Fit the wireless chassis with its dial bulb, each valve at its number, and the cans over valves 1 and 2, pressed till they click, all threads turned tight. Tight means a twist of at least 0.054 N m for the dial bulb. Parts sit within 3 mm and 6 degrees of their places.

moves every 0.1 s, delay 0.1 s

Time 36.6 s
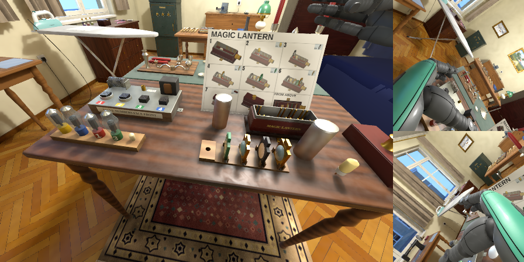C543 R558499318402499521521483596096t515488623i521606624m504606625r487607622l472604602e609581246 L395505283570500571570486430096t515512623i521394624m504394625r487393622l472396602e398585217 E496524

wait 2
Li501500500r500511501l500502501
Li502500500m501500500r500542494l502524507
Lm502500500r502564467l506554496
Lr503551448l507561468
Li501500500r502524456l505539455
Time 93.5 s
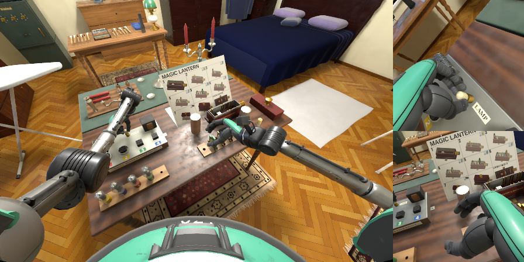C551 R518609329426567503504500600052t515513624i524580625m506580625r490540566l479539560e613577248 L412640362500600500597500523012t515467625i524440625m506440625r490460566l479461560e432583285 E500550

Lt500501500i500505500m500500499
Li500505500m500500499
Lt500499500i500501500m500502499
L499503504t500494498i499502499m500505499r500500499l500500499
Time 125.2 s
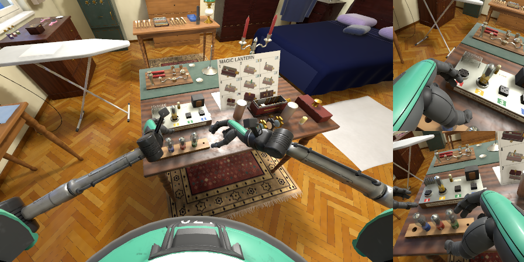C552 R523609327426567503504500600052t515513624i524580625m506580625r490540566l479539560e621573243 L473619342542571556580501439052t514487625i524420626m506420625r490459565l479460558e404586251 E500550

L500515496500502500500
L501507500
L500502500
hold
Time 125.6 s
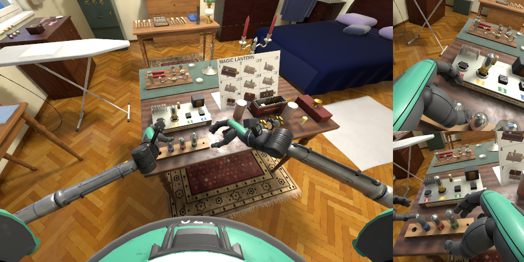C552 R523609326426567503504500600052t515513624i524580625m506580625r490540566l479539560e621573243 L473624338546570554576501435052t514487625i524420626m506420625r490460566l478461559e401585247 E500550

hold
hold
L500512499499500500500t501497500i500504500m500504500
L501523498i500502500m500502500
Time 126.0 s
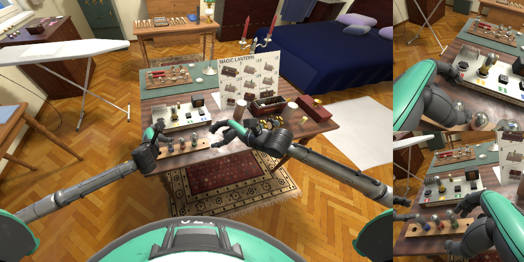C552 R523609326426567503504500600052t515513624i524580625m506580625r490540566l479539560e621573243 L473624338546570554576501435052t514487625i524420626m506420625r490460566l478461559e401585247 E500550

L501523499t501492499i500504499m500504499r500500498l501500499
L500516500500500499500t500500499i500501500m500501500r499500500l501500500
L500508500t500496500i500503500m500503500
Lt500501500i500500501m500500501r500500501l500500501
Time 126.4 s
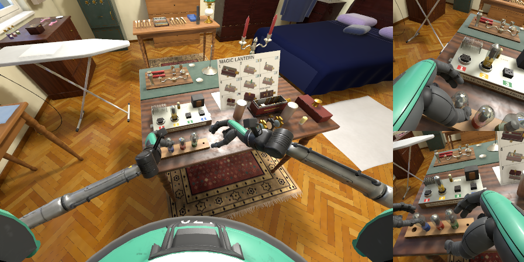C552 R523609326426567503504500600052t515513624i524580625m506580625r490540566l479539560e621573243 L473632337547571553575500434043t515482624i524424625m506424625r490460565l479461559e403587246 E500550

hold
Li500499500m500499500
Lt500498500i500505499m500504499
Lt500495500i500507499m500506499
L500500500i500506500m500505500
Lt500496500i500504500m500504500
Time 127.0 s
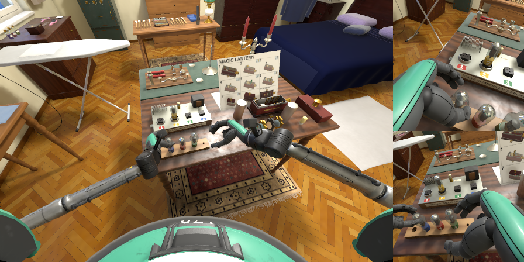C552 R523609326426567503504500600052t515513624i524580625m506580625r490540566l479539560e621573243 L473633337547571553575499434038t515481624i524428625m506427625r490460566l479461560e403587245 E500550

Lt500497500i500504500m500504500
Lt500497500i500505500m500505500
Lt499496500i500505500m500504500
Lt499496500i500505500m500504500
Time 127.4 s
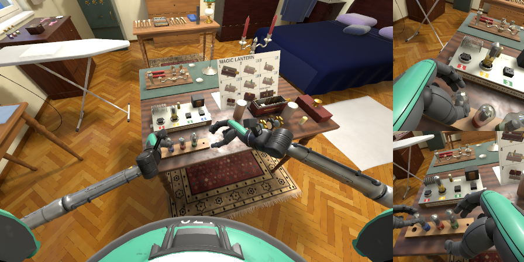C552 R523609326426567503504500600052t515513624i524580625m506580625r490540566l479539560e621573243 L473633337547571553575499434028t516476624i524434625m506432625r490460566l479461560e403587245 E500550

Lt500496500i500505500m500505500
Lt500501500i500501500m500502500
Lt500496499i499501499
Lt501490498i499503499m500502499r500499498l500500498
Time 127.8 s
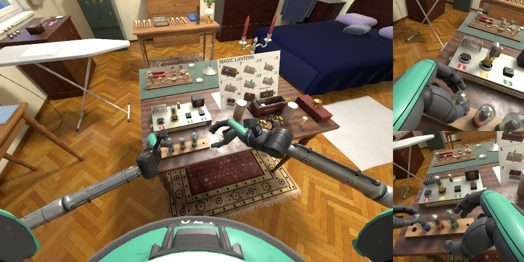C552 R523609326426567503504500600052t515513624i524580625m506580625r490540566l479539560e621573243 L473633338547571553575499434023t515475625i524438626m506436626r490460566l479461560e403587245 E500550

L500499500t501487497i499505499m500503498r500500497l501500497
L500494500m500504498
L500488500t501489497i499507498m500506497r500500497l501499497
L500482500r500500497e495494505
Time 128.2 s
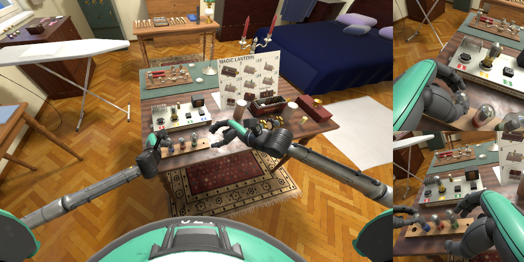C552 R523609326426567503504500600052t515513624i524580625m506580625r490540566l479539560e621573243 L473632337547571553575499434021t515472624i524437626m506435625r490460563l479461557e403587245 E500550

L500474500l500500498
L500461500m499506498r500500497l500500498
L498449500
L491443500500499500500r500499497l500499498e488483510
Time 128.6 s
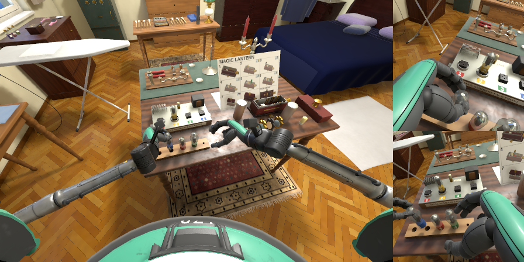C552 R523609326426567503504500600052t515513624i524580625m506580625r490540566l479539560e621573243 L473621338547571553576499435020t515472624i524438625m506436625r490460560l479460554e401584247 E500550

L483441502500497501500e485479510
L479446502500496501500e486479508
L480455502500496500500t500490498i500503499r499499499l500499498
L487474502500498500500
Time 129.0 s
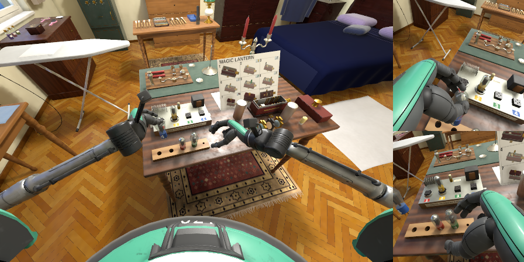C552 R523609327426567503504500600052t515513624i524580625m506580625r490540566l479539560e621573243 L467597338544571555578500437019t515472624i523440625m506436625r491459558l479459552e395576251 E500550

L495490501
Lr500499499
hold
hold
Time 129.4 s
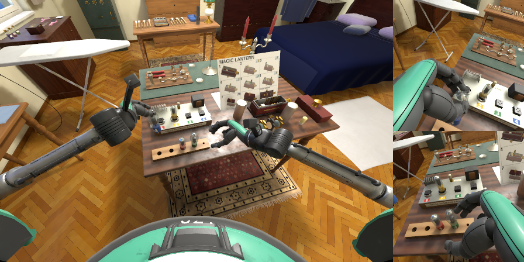C552 R523609326426567503504500600052t515513624i524580625m506580625r490540566l479539560e621573243 L464590339543571556579500439018t515471624i524440625m506436625r490458557l478458551e393574252 E500550

hold
B501498501
B504490505
B508480510
B512469515
